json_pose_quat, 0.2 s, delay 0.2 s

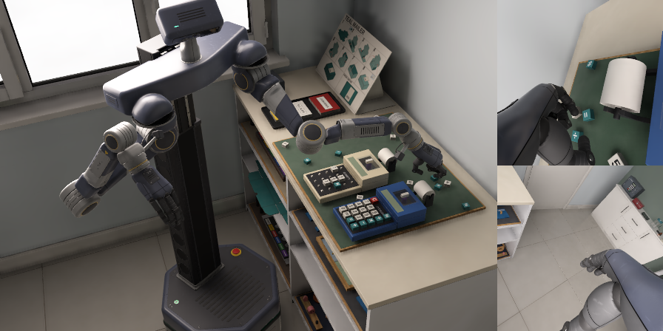R 276 -365 320, 1 0 -100, 100 1 1, 96, tips 15 -12 123, 21 106 124, 4 106 125, -13 107 122, -28 104 102. L 635 484 67, -7 18 -98, -95 -30 1, 20, tips 17 -23 107, 17 -72 108, 7 -43 74, -10 -40 66, -21 -39 60. Base. Camera 1314 -1035 1406, -56 55 -62, 73 68 -7
{"right": {"position": [0.276, -0.365, 0.320], "rotation": [0.001, 0.705, 0.709, 0.003], "gripper": 0.096, "thumb": [0.015, -0.012, 0.123], "index": [0.021, 0.106, 0.124], "middle": [0.004, 0.106, 0.125], "ring": [-0.013, 0.107, 0.122], "little": [-0.028, 0.104, 0.102]}, "left": {"position": [0.635, 0.484, 0.067], "rotation": [0.053, -0.801, 0.591, 0.080], "gripper": 0.020, "thumb": [0.017, -0.023, 0.107], "index": [0.017, -0.072, 0.108], "middle": [0.007, -0.043, 0.074], "ring": [-0.010, -0.040, 0.066], "little": [-0.021, -0.039, 0.060]}, "base": [0.000, 0.000, 0.000]}

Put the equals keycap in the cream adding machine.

{"right": {"position": [0.276, -0.364, 0.320]}, "left": {"position": [0.668, 0.508, 0.033], "rotation": [0.074, -0.697, 0.710, 0.072], "middle": [0.007, -0.043, 0.073], "little": [-0.021, -0.039, 0.059]}}
